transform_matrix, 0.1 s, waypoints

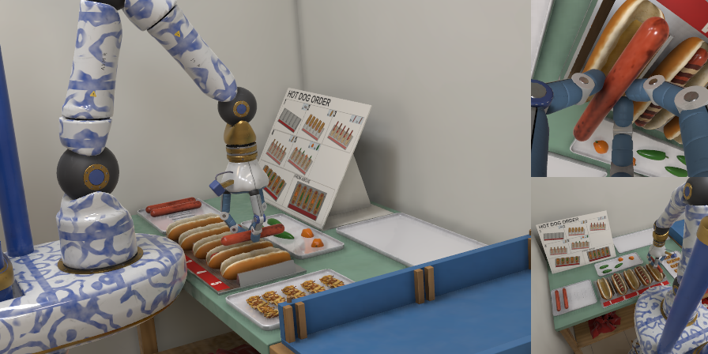R 348 -49 89, 0 0 -100, 0 100 0, 15, tips 0 -21 146, 8 10 143, -9 9 143. Base. Camera -301 -1544 609, 41 88 -24, 89 -44 -9
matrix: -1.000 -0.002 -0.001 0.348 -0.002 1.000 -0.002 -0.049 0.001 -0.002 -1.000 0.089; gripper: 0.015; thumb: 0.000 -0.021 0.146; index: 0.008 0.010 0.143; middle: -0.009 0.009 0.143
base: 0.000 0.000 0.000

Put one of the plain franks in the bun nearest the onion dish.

matrix: -1.000 -0.005 -0.002 0.348 -0.005 1.000 -0.007 -0.050 0.002 -0.007 -1.000 0.090; gripper: 0.001; thumb: 0.000 -0.010 0.141; index: 0.004 0.002 0.140; middle: -0.004 0.004 0.140
